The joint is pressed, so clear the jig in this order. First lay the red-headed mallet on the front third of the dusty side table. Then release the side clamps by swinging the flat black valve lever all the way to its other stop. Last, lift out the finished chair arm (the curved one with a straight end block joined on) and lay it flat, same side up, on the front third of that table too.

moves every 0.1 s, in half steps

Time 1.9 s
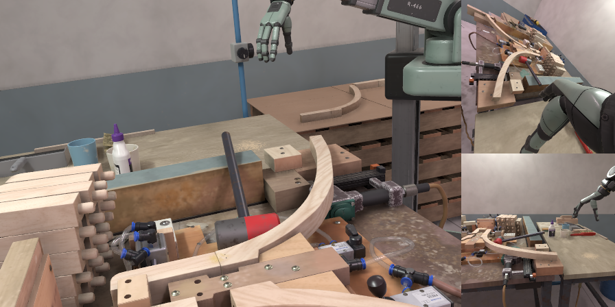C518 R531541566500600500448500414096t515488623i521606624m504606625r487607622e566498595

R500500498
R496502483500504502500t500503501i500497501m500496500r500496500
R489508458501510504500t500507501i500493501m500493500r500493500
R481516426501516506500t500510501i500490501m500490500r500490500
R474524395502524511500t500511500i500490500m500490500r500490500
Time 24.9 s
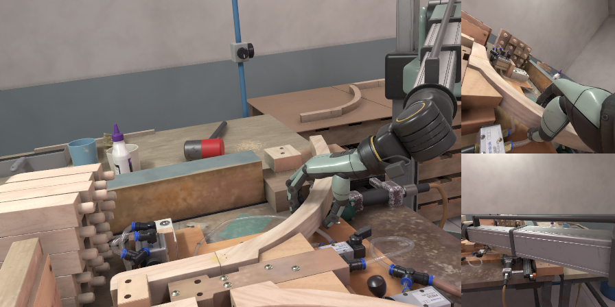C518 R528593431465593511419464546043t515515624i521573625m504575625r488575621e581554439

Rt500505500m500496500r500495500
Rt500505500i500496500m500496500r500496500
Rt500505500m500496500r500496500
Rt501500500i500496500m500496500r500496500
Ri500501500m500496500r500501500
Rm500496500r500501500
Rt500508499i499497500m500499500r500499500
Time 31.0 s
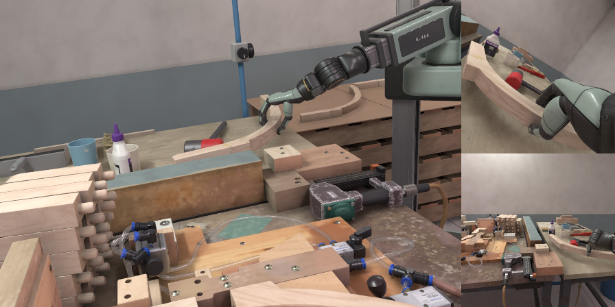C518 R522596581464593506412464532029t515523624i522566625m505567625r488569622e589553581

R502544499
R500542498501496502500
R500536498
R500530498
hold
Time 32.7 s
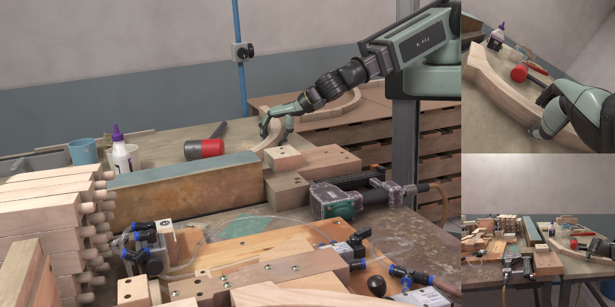C518 R523605581464593505411465530034t515520625i523569626m505569626r488571622e588560582

R491414496t500495499i499507499m500506499r500506500
R481390493t500493500i499509500m499509500r500509500
R466376488t500492500i499510500m499510500r500510500
R459376484t500492500i499510500m499511500r500511500
R459390484t500492500i500511500m500511500r500511500
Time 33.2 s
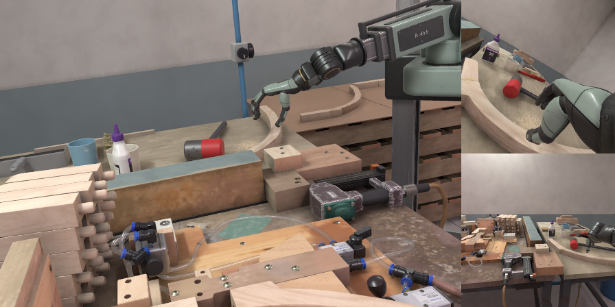C518 R519586580464593505411465530056t515511624i521581625m504581625r488583622e586545581

R464412485t500491500i500511500m500511500r500511500
R476442490t500491500i500509500m500510500r500509499
R487468495m500506500r500505499
Rr500501500
hold
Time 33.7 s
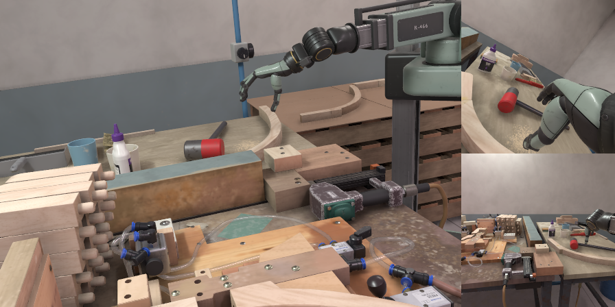C518 R514575578464593505411465530079t515500624i521594625m504594625r488595621e581537579

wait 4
R499500498
hold
R498502500
hold
hold
hold
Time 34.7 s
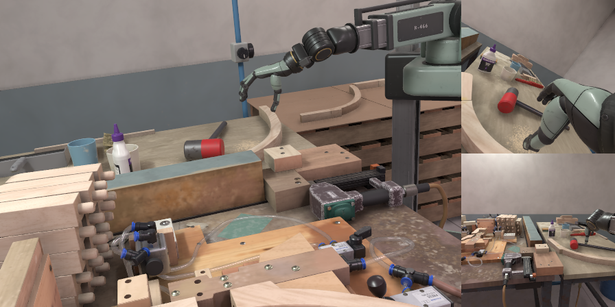C518 R514575578464593505411465530080t515499624i521594625m504594625r488595622e581537579

hold
R500498498
hold
hold
hold
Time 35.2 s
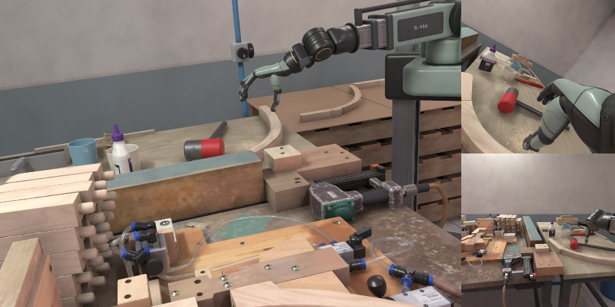C518 R514575578464593505411465530080t515499624i521594625m504594625r488595622e581537579

hold
hold
hold
hold
hold
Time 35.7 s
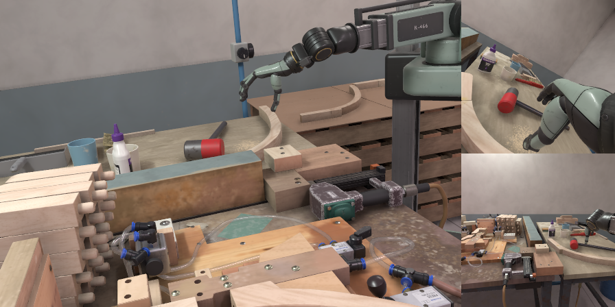C518 R514575578464593505411465530080t515499624i521594625m504594625r488595622e581537579

done
